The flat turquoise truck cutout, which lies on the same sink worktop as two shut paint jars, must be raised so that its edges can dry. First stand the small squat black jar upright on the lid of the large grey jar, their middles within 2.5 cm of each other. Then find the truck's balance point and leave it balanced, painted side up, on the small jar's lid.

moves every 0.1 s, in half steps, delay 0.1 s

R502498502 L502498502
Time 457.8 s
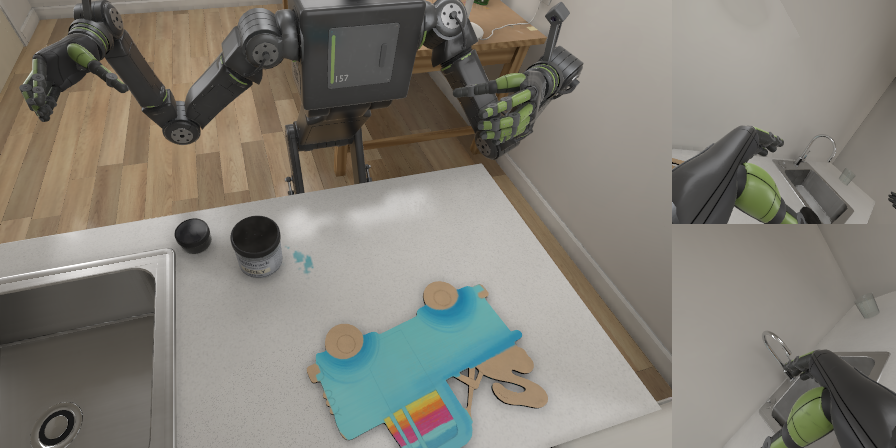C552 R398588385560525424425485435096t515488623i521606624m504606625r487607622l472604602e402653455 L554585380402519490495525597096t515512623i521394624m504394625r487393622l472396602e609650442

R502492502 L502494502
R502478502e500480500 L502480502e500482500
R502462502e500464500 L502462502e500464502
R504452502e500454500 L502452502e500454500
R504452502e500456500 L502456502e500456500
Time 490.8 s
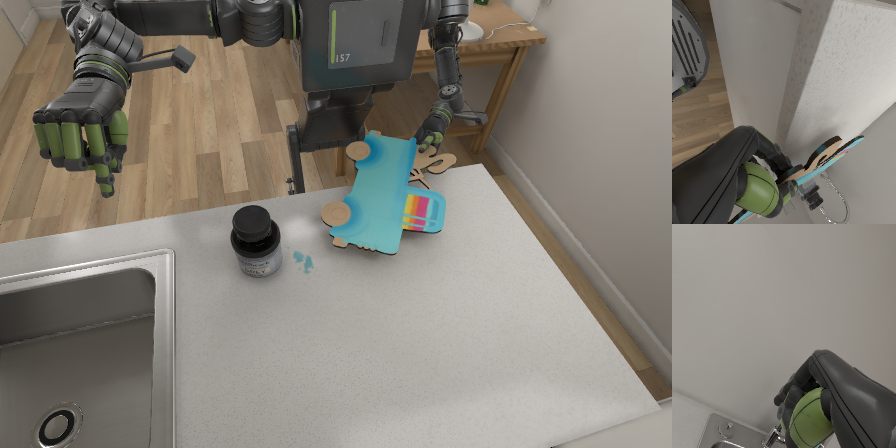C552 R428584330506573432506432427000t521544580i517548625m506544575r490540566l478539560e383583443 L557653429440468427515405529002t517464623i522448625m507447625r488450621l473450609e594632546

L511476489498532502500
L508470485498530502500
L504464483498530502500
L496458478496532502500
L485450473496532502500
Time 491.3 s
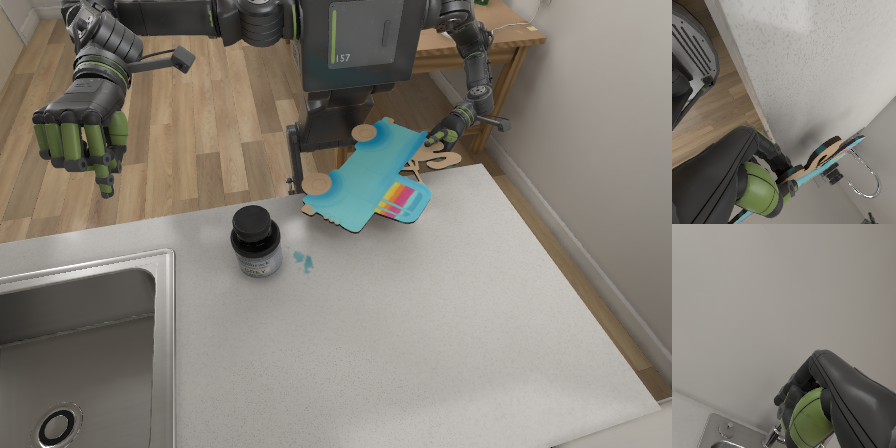C552 R428584330506573432506432427000t521544580i517548625m506544575r490540566l478539560e383583443 L557645426421468448523405523002t517464623i522448625m507447625r488450621l473450609e613632532

L472442467498528502500m498513493
L460436462500524500500
L449438459500518502500e535524394
L443442458498512502500e512536394
L437446457e492542394
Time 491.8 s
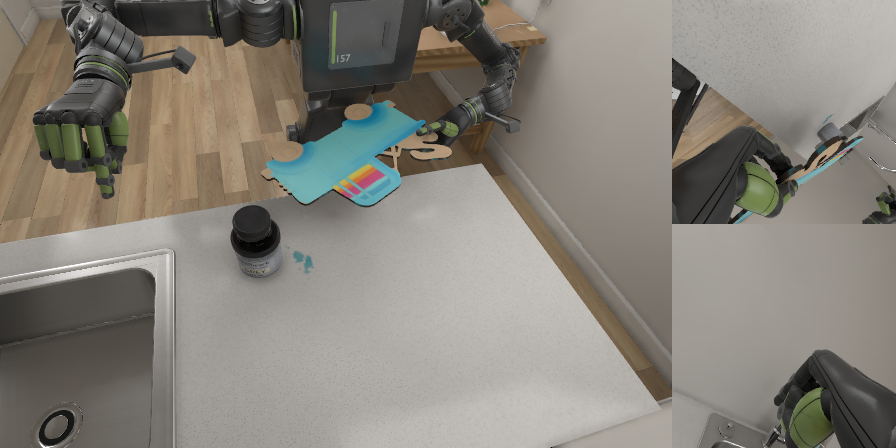C552 R428584330506573432506432427000t521544580i517548625m506544575r490540566l478539560e383583443 L543628414412469465527405517002t517464623i522448625m507447625r488450621l473450609e625637504

L433452457498502502500e476546392
L431458457e460548392
L429464456498498504500e446544393
L428470454498494504500e437540400
L426476454498494504500e428536409
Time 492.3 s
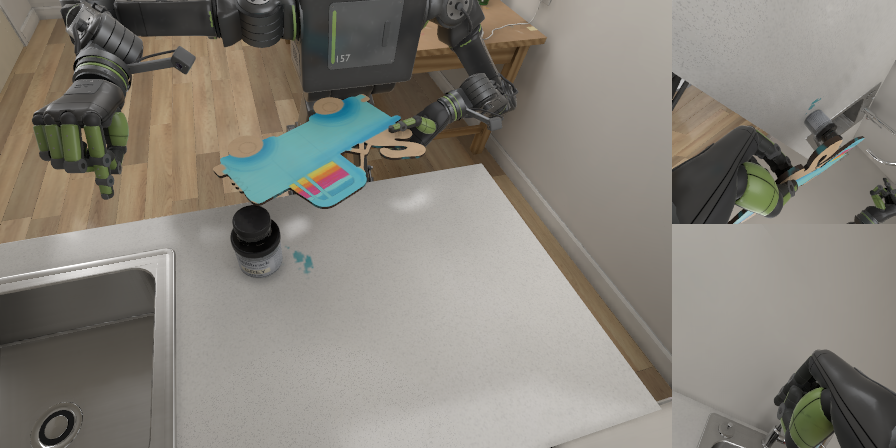C552 R428584330506573432506432427000t521544580i517548625m506544575r490540566l478539560e383583443 L524619402412469464527405517002t517464623i522448625m507447625r488450621l473450609e615649475

L426484452498494504500
L426492452498492502500
L428500450498492502500i497522488m498514492r501502500e409524444
L432506447498494504500e410520454
L438514447498494504500e425512462
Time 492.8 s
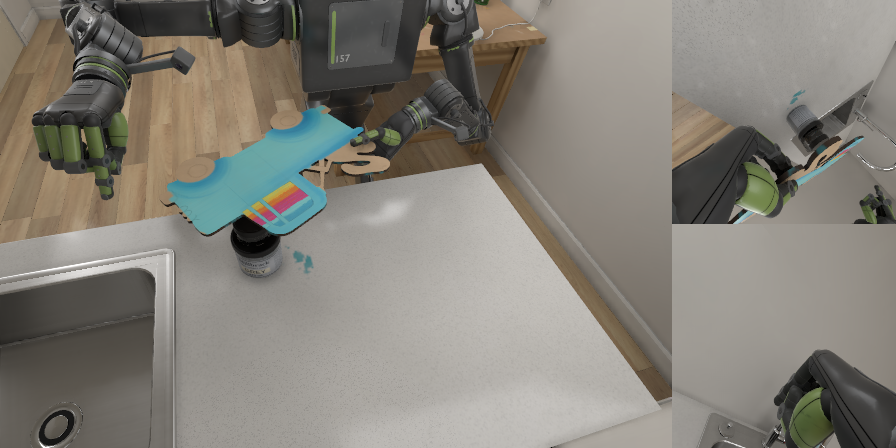C552 R428584330506573432506432427000t521544580i517548625m506544575r490540566l478539560e383583443 L503620387414468460526405519002t517464623i522448625m507447625r488449622l473450609e593655456

L448520447e442504470
L464520452e457500477
L481516458e472498483
L495510472
hold
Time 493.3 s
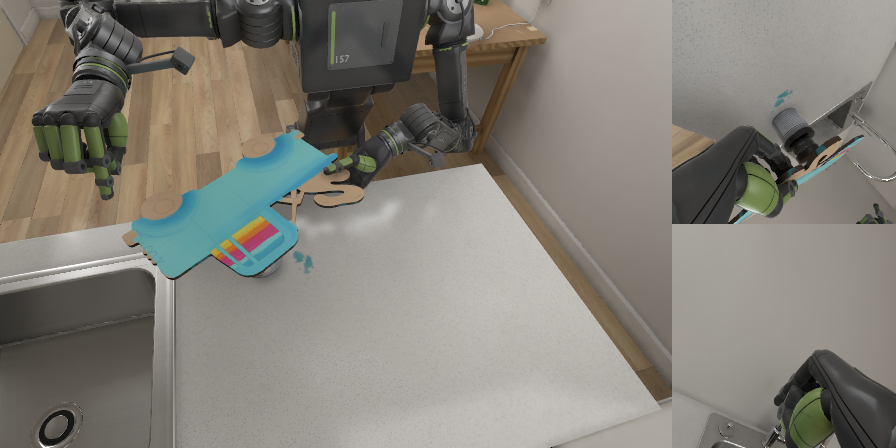C552 R428584330506573432506432427000t521544580i517548625m506544575r490540566l478539560e383583443 L496624376415468459526405519002t517464623i522448625m507447625r488449622l473450609e584655450

L502498502
L500496504500498504500
L500496502
hold
L504506498
